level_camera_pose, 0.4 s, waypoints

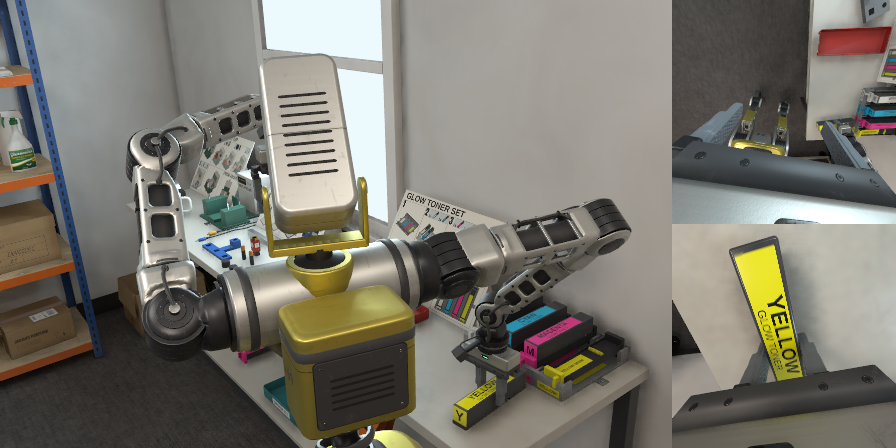R 284 872 1183, 0 100 0, -65 0 76, 39. L -121 429 1255, 0 100 0, 94 0 33, 110. Base. Camera 901, -2 36 93, 100 6 0
R571718546500600500435500576039 L470607564500600500594500533110 B500500500

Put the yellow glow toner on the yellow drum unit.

R571705546500600500435500576000
